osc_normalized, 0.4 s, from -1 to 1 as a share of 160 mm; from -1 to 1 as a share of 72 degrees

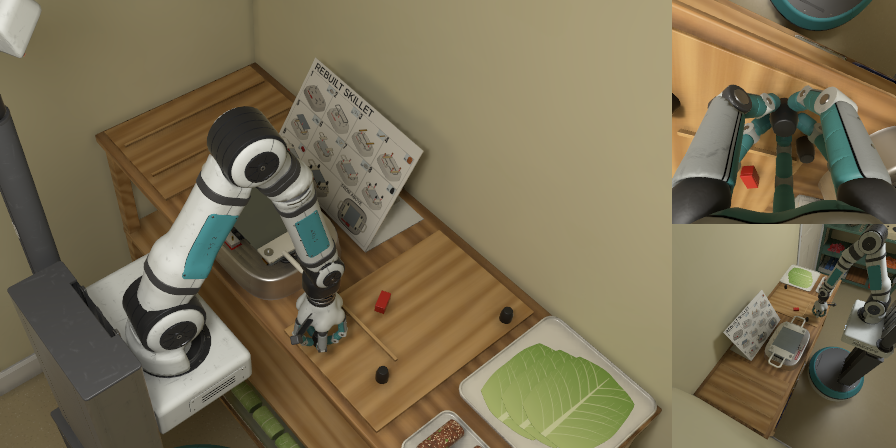R 376 -50 58, -1 0 -100, 54 84 0, 23, tips 0 -20 146, 19 -6 146, 12 16 146, -11 16 146, -18 -6 146. Base. Camera -269 -794 1556, 44 49 -75, 77 -64 4

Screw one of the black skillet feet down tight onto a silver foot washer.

[0.041, 0.387, 0.330, 0.005, -0.001, 0.527, 0.89, 0.000, 0.000, 0.000, 0.000, 0.000, 0.000, 0.000, 0.000, 0.000, 0.000, 0.000, 0.000, 0.000, 0.000, 0.000, 0.000, 0.000, 0.000]
